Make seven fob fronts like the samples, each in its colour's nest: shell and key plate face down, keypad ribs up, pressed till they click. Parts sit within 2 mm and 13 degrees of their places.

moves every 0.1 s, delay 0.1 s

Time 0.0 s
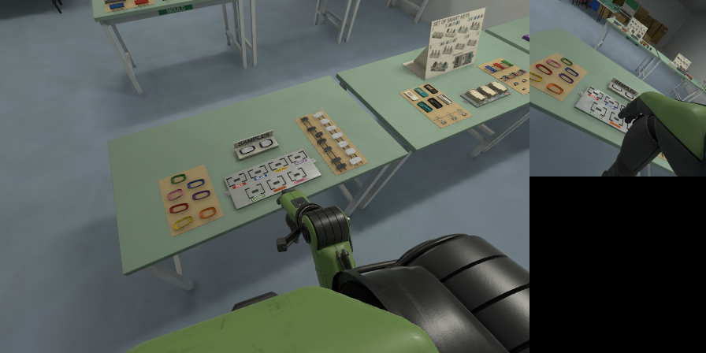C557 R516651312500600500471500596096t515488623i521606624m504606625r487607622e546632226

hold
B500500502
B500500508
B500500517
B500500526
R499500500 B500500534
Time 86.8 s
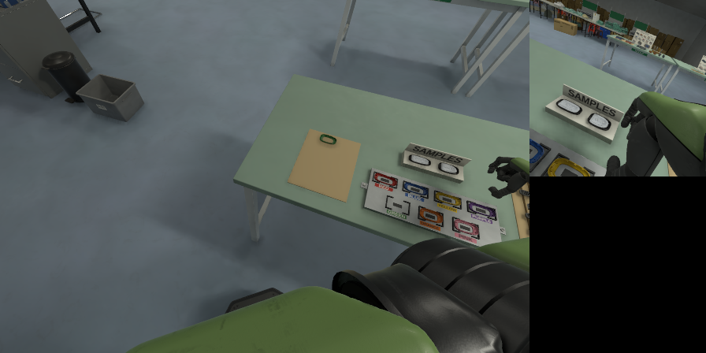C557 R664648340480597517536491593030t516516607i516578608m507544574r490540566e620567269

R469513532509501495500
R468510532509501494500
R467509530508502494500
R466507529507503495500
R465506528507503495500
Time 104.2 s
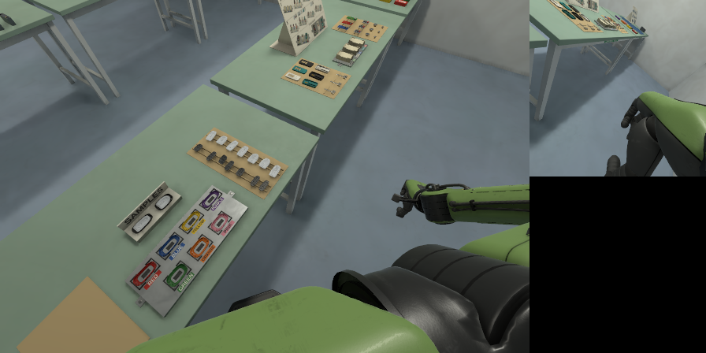C558 R609668331502600500545499589030t516516607i516578608m506544574r490540566e620558275

B500500526
B500500535
R498500502 B500500544
R499499500 B500500551
B500500559
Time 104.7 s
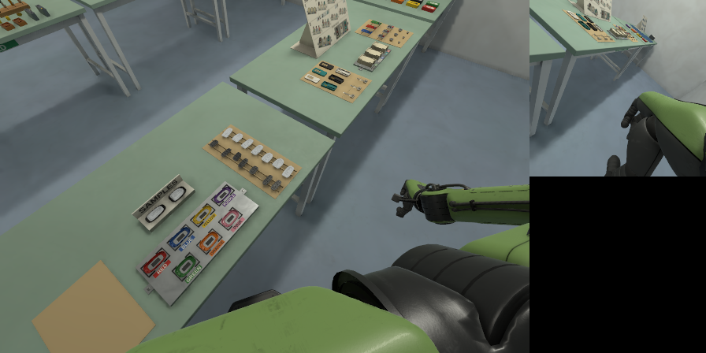C557 R609668332501600500545499589030t516516607i516578608m506544574r490540566e619559275

R499499500 B500500565
B500500571
R499500501 B500500575
B500500579
B500500581
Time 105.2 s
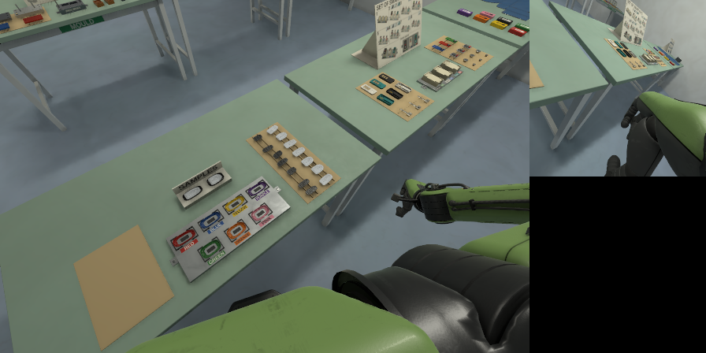C557 R608668332501600500545499589030t516516607i516578608m506544574r490540566e619558276

B500500582
B500500582
B500500581
B500500580
B500500576
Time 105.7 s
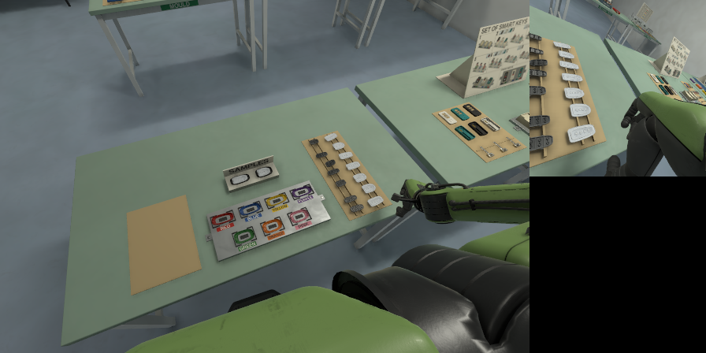C557 R608668332501600500545499589030t516516607i516578608m506544574r490540566e619558276

B500500571
B500500565
B500500559
B500500551
B500500543
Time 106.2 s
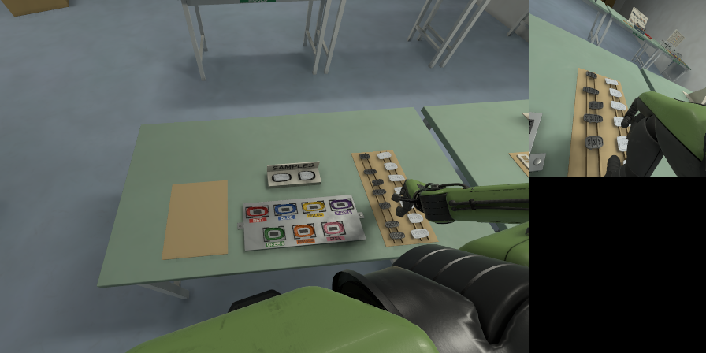C557 R608668332501600500545499589030t516516607i516578608m506544574r490540566e619558276

B500500535
R501500499 B500500526
B500500516
R501500499
hold
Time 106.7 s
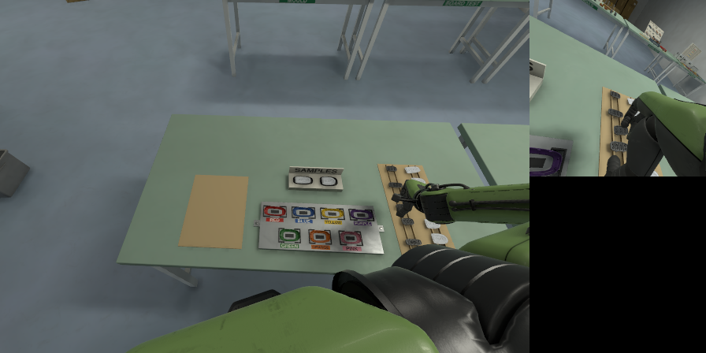C557 R609668332502600500545499589030t516516607i516578608m506544574r490540566e620558276

hold
hold
hold
R502502500499498501500t500502500i500496500
R505505499498495501500t501504499i501495500
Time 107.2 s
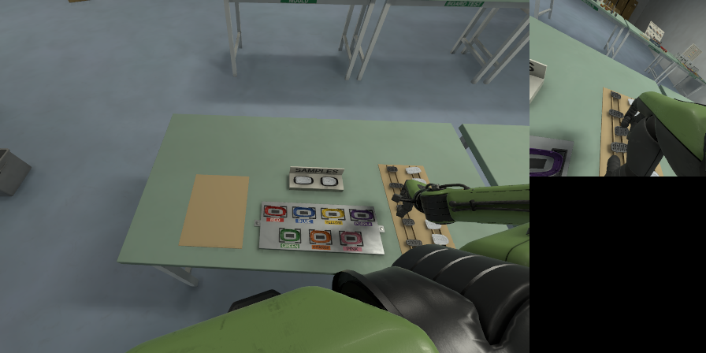C557 R609668332502600500545499589030t516516607i516578608m506544574r490540566e619559276

R508507499498493502500i501495500
R510508499498492502500t501505500i501496500
R511508498498490503500t500504500i500497500
R512508497498489503500
R512508496499489503500
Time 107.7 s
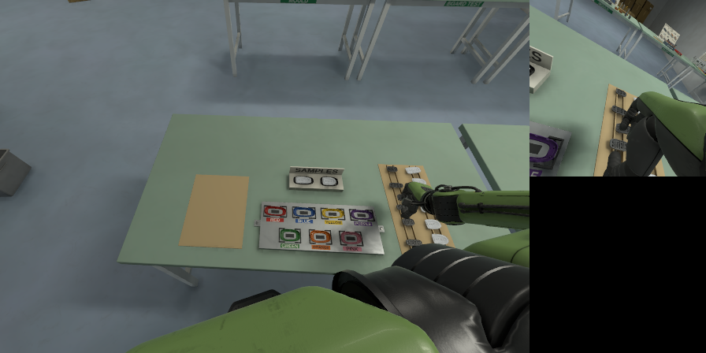C557 R613672331498600496532504595021t517521607i517571608m506544574r490540566e620561271

R512507494499489503500t500499499i501497499m500500499r500500499
R512506492499489503500t500501500i500500499m500500501r500500501
R512505492500489503500t500500499i500498499m500500499r500500499
R511504491500489503500t500501500i499502500m500500501r500500501
R511503490500490503500
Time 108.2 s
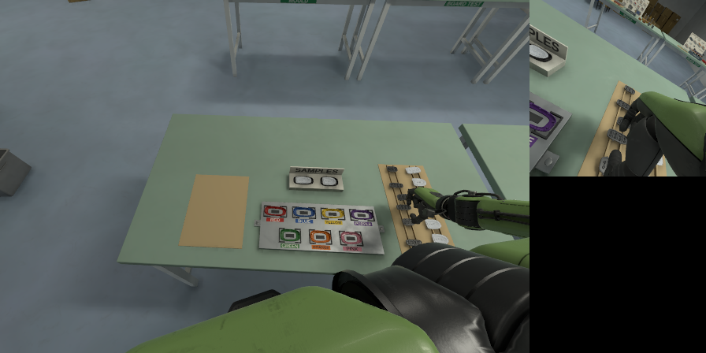C557 R619676327493600494512507599019t517523606i517569607m506544574r490540566e621566265

R509502490500491503500i500501501
R507501492500493502500
R504501495500496501500
hold
hold
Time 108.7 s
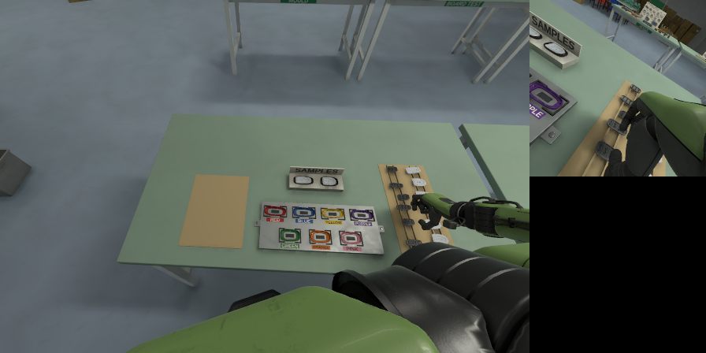C557 R624677323490599493497507600019t517523606i517570608m506544575r490540566e621568262

hold
R499502500
R500508500e500509500
R500516500e500516500
R500519501e500520500
R500516501e500516500
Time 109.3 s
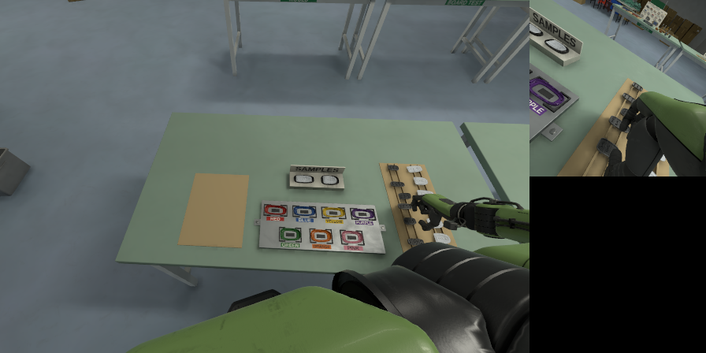C557 R624677323490599493497507600019t517523606i517570608m506544575r490540566e621568262

R500508501
hold
R499499499
hold
hold
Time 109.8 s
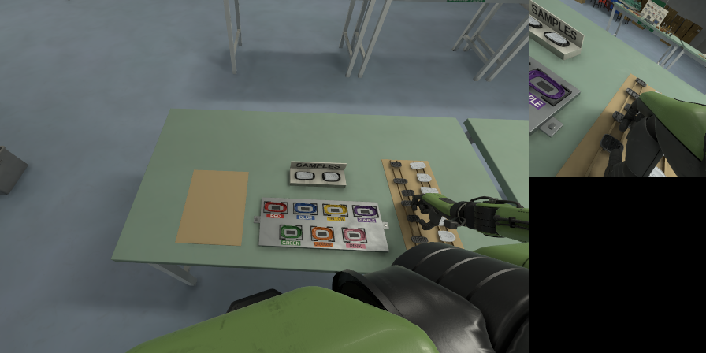C557 R623676323490599492497507600019t517523606i517570608m506544575r490540566e621568263

R500505500503502498500
R499509500505503496500
R498509499505502494500
R499507499503501494500
R499505500502501496500
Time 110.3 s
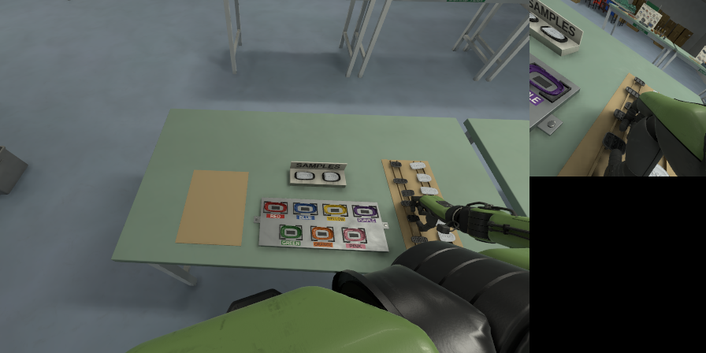C557 R623680323495600498500502600019t517523606i517570608m506544575r490540566e621573258

R499505501501501498500
hold
R500501500500500499500
hold
hold
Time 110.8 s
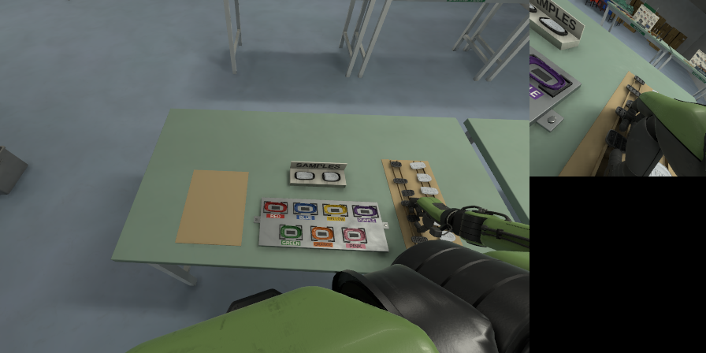C557 R623681323499600499501501600019t517523606i517570608m506544575r490540566e620575256

Rt501504501i501496500
Rt501511500i501489500
Rt500502500i500498499m500500499r500500499
Rt500500499i500498500
Rt500497499i500498499
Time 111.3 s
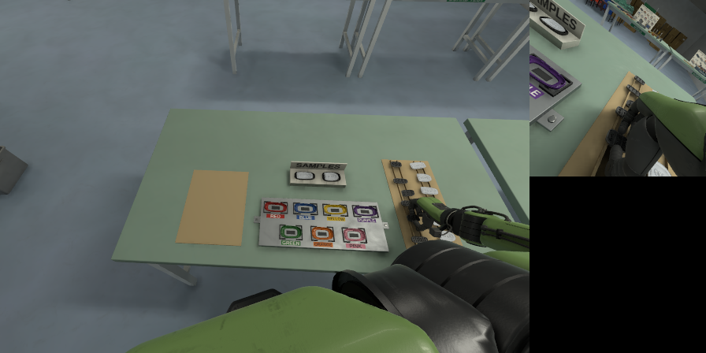C557 R623681323500600499501501600011t517529607i518565608m506544574r490540566e620575256

Rt500501499i501495499m500500498r500500498
Ri501495498m500500497r500500497
Rt500504501i500497501m500500501r500500501
Rt500501500i500499500
Rt500503499i500497499m500500499r500501500
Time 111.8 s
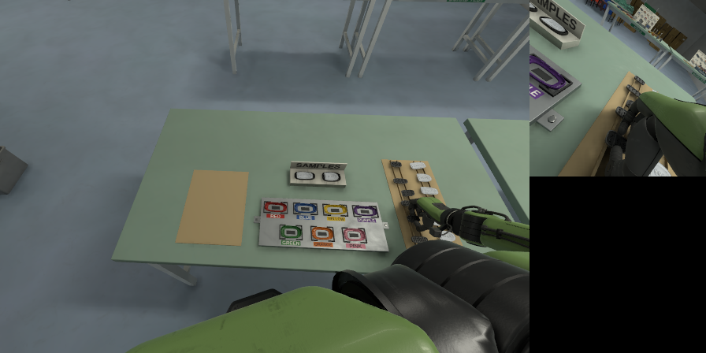C557 R623681323500600499501501600010t517528606i518562608m506544573r490540565e620575256

R500499500m500500497r500500497
R500493500497499501500t501504499i501495498
R499488501494499502500i501494498m500500497r500500497
R493487508495498501500m500500497r500500497
R485489514498498500500m500500497
